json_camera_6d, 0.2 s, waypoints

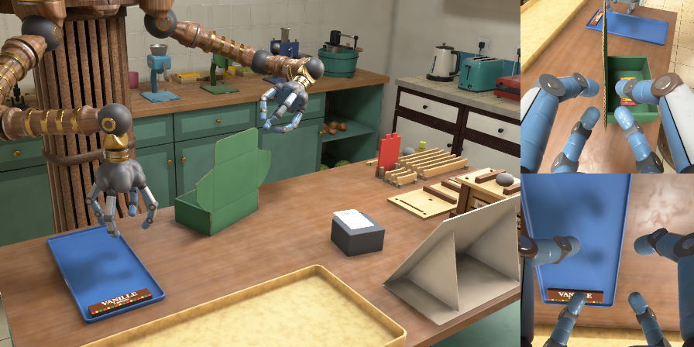R -364 127 1380, -2 92 40, 99 8 -12, 96, tips 0 -58 179, 58 0 178, -1 58 178, -58 0 179. L 34 -167 1699, -53 72 -44, -76 -64 -11, 37, tips 0 28 179, 28 0 179, 0 -28 179, -27 0 179. Base. Camera 807, 2 -92 -39
{"right": {"position": [-0.364, 0.127, 1.380], "rotation": [0.141, -0.391, 0.910, 0.990, 0.079, -0.119], "gripper": 0.096, "thumb": [0.000, -0.058, 0.179], "index": [0.058, 0.000, 0.178], "middle": [-0.001, 0.058, 0.178], "ring": [-0.058, 0.000, 0.179]}, "left": {"position": [0.034, -0.167, 1.699], "rotation": [0.360, -0.283, -0.889, -0.765, -0.635, -0.107], "gripper": 0.037, "thumb": [0.000, 0.028, 0.179], "index": [0.028, 0.000, 0.179], "middle": [0.000, -0.028, 0.179], "ring": [-0.027, 0.000, 0.179]}, "base": [0.000, 0.000, 0.000]}

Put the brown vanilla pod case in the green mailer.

{"right": {"position": [-0.365, 0.151, 1.334], "rotation": [0.175, -0.377, 0.909, 0.984, 0.091, -0.152], "gripper": 0.096, "thumb": [0.000, -0.058, 0.179], "index": [0.058, 0.000, 0.178], "middle": [-0.001, 0.057, 0.178], "ring": [-0.058, 0.000, 0.179]}, "left": {"position": [0.034, -0.167, 1.700], "rotation": [0.359, -0.282, -0.890, -0.765, -0.635, -0.107], "gripper": 0.037, "thumb": [0.000, 0.028, 0.179], "index": [0.028, 0.000, 0.178], "middle": [0.000, -0.028, 0.179], "ring": [-0.027, 0.000, 0.179]}, "base": [0.000, 0.000, 0.000]}
